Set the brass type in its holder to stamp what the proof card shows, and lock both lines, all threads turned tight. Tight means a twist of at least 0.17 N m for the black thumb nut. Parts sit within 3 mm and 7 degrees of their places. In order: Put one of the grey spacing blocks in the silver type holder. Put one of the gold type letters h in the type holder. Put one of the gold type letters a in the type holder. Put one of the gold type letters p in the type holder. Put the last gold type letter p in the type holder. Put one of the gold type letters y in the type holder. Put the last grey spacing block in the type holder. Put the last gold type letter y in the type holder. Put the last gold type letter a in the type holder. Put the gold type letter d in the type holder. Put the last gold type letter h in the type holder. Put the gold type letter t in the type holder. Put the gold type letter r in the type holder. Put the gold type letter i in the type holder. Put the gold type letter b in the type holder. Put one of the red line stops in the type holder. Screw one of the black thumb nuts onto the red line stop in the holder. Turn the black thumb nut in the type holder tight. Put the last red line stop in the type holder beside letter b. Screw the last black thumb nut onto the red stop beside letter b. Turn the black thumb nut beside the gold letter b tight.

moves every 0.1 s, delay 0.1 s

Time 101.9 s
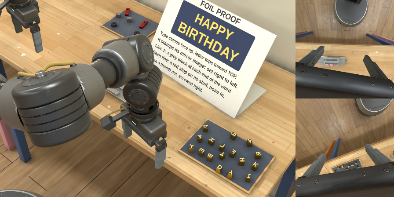C545 R500709415500600500436500577110e466620367 L415697507500600500436500577110e379597552

hold
B504500497
B516500488
B531499477
R504502502 B544499467
R505503502 B553498461
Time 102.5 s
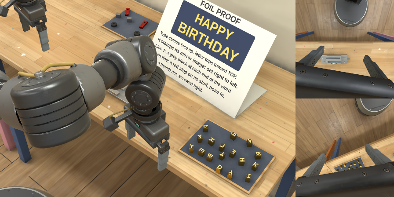C545 R503708413501600500439500580110e468620367 L422697509501600500439500580110e387597555

B557498458
R500500499 B558498458
B555498460
B544499467
B530499477
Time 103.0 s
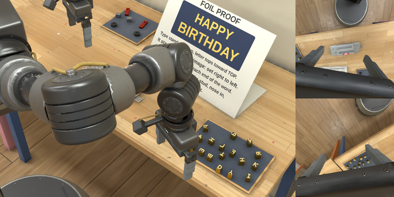C545 R519709408500600500452500588110e476620367 L454698515500600500452500588110e424597565

B516500488
R496498500
L494498499
hold
hold
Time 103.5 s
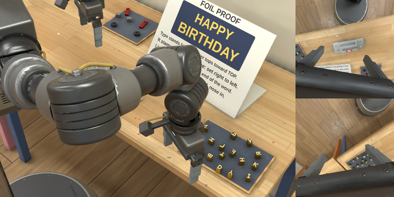C545 R521709407500600500455500589110e478620367 L459697515500600500455500589110e435597567

hold
hold
hold
hold
hold
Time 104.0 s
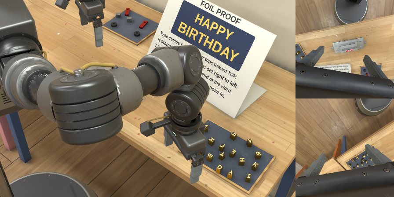C545 R522709407500600500455500589110e478620367 L460697516500600500455500589110e435597567

hold
L502501508500495500460
L504503518500488500460
L507506536500477500460
L510509552500467500460
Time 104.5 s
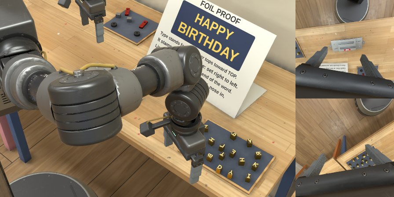C545 R522709407500600500455500589110e478620367 L461698520500600500445500584084e435598570

L513511565500459500460
L515514571500454500463e489514550
L516516571500453500500
L515517571501453500500
L514518570501453500500
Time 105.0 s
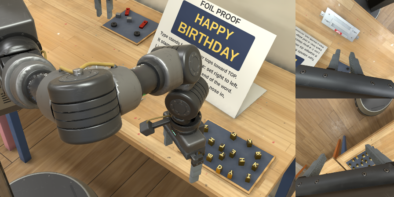C545 R522709407500600500455500589110e478620367 L468705552499600499403500525026e431605593

L515519570501453500500
L515521571501452499500e489523535
L516523572501452499500e490530536
L516524571501452499500e492535535
L516525570501452500500e494538531
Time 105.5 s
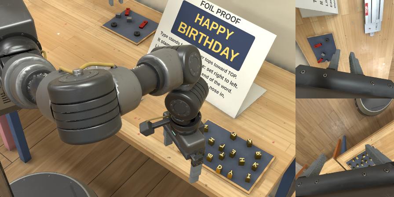C545 R522709407500600500455500589110e478620367 L475715587500600499415499447026e425617612

L516526569501453500500e496540527
L515527567501453500500
L513525560501458499500
L512521550501465499500
L509515535501475499500
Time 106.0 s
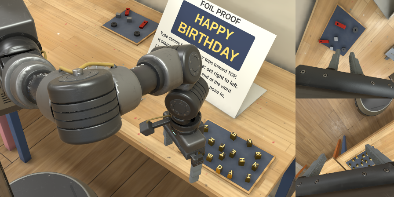C545 R522709407500600500455500589110e478620367 L481728619499600499476499403026e424635625

L506508521501485499500
L504503509501493499500
hold
hold
hold
hold
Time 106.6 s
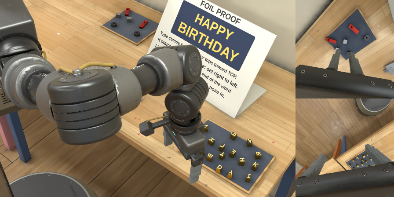C545 R522709407500600500455500589110e478620367 L483731627500600500496500400026e425641626

hold
L500524500
L501548500
L500561500e510546505
L501553500500501500500
L499533500
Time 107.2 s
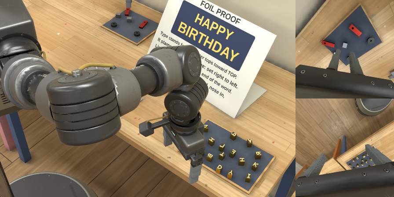C545 R522709407500600500455500589110e478620367 L484746627500600500496500400026e428651627

L499513499
hold
hold
hold
L500504500
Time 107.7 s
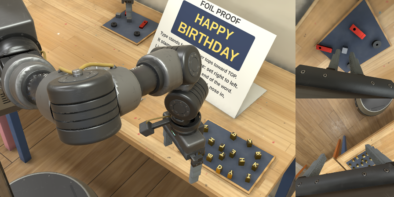C545 R522709407500600500455500589110e478620367 L483754627500600500495500400026e429657627

L499508500500499500500
L499512499
L499513499
L500511500
L500506501
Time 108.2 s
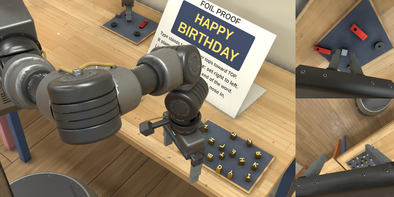C545 R522709407500600500455500589110e478620367 L483758626500600500496500400026e429660627

hold
hold
L499500500500500500474
hold
hold
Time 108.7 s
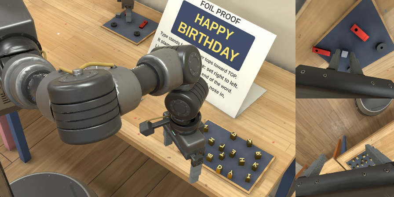C545 R522709407500600500455500589110e478620367 L483760627500600500496500400022e429661627

hold
hold
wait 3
L500491500
L500481499
L500474492500502500500
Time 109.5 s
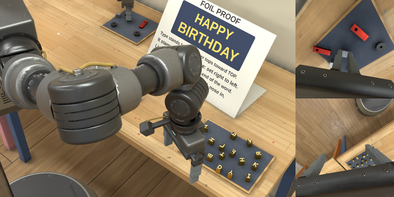C545 R522709407500600500455500589110e478620367 L483758627500600500496500400015e429660627

L500475483500504500500
L500481466500507500500
L500488452500509500500
L499493440500511500500
L499494435500512500500e518492484
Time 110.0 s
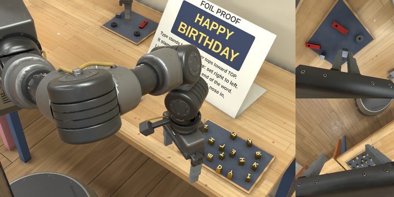C545 R522709407500600500455500589110e478620367 L483749612500600501485501401015e429653626

L499496431499513500500e523493479
L498497430499514501500e527495474
L498499432499513501500e528498471
L499501431500513500500
L499503431500513500500
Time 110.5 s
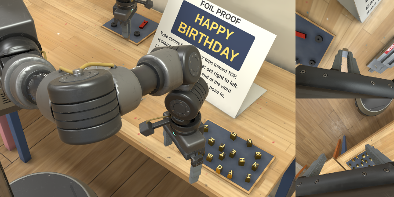C545 R522709407500600500455500589110e478620367 L483747578500600500464500407015e440650616

L498504430499514500500
L498505431499514500500
L498506433500513500500
L499507441500511500500
L499506449500510500500
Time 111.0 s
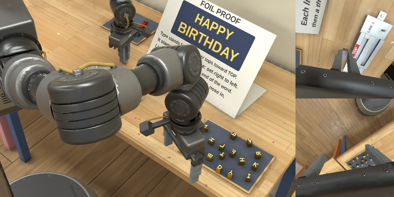C545 R522709407500600500455500589110e478620368 L482750545500600501444500417015e456653595

L499505465499507500500
L499503479499505500500e507500481
L500502491
hold
hold
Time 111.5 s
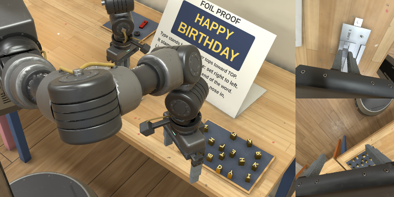C545 R522709407500600500455500589110e478620367 L482752531500600500436500423015e462654582

hold
L498502500
L497505500500499500500
L497510500
L499512500
L500513500
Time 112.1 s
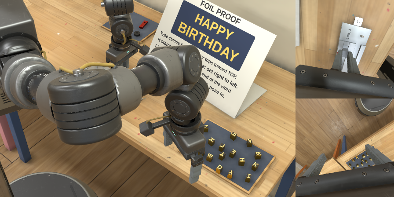C545 R522709407500600500455500589110e478620367 L481754531500600500437500422015e462656582

L500511500
L500508499
L501505500
L502502499
L502501499
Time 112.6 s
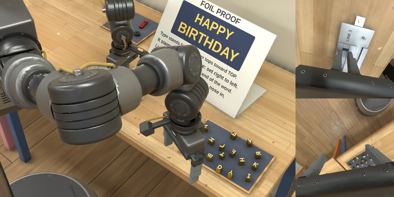C545 R522709407500600500455500589110e478620367 L481759531500600500437500422015e463660581

hold
hold
hold
L500500500500500500510
L500500500500500500508
hold
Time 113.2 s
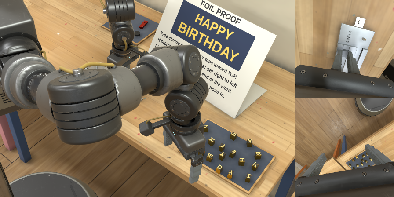C545 R522709407500600500455500589110e478620367 L482759531500600500437500422017e463660581

L500500500
hold
hold
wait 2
L500490500
L500480501
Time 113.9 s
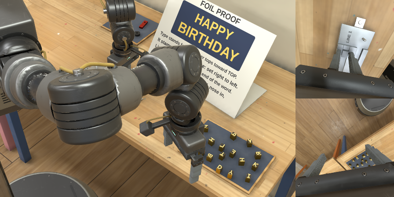C545 R522709407500600500455500589110e478620367 L482759531500600500437500422023e463660580

L500473507
L499473517
L499477533
L499482548
L499485559
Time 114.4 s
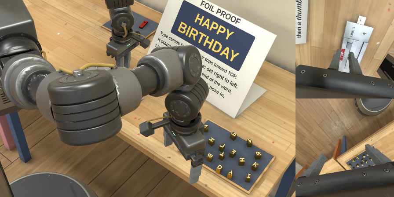C545 R522709407500600500455500589110e478620367 L482748537500600500437500422023e459652587

L498486565
L498487567
L498488568e466487541
L499489569
L499491569
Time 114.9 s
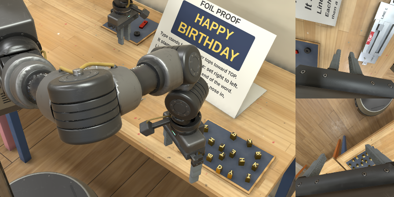C545 R522709407500600500455500589110e478620367 L481741568500600500437499422023e445645610

L499493569
L499495567
L499497561
L498499550
L499499535
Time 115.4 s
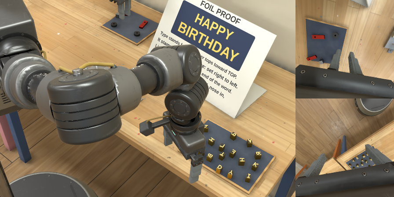C545 R522709407500600500455500589110e478620367 L480738601500600499437499422023e429644624

L500500523
L500500510
L500500503
hold
hold
hold
